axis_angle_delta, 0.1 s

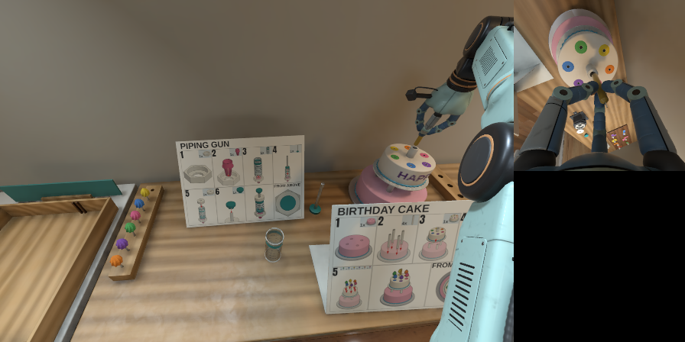R 550 -351 1115, 21 -11 -97, 62 -75 22, 7, tips 0 -10 146, 11 7 146, -11 7 146. Base. Head -6 42. Camera 60 202 1445, 73 -7 -67, -10 -100 0

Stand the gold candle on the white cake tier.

position: -0.2 -0.2 -0.4; rotation: 0.22 0.97 0.05 0.3; gripper: 0.0; thumb: 0.0 0.4 -0.2; index: -1.3 -0.4 -0.7; middle: 1.4 -0.5 -0.8
base: 0.0 0.0 0.0
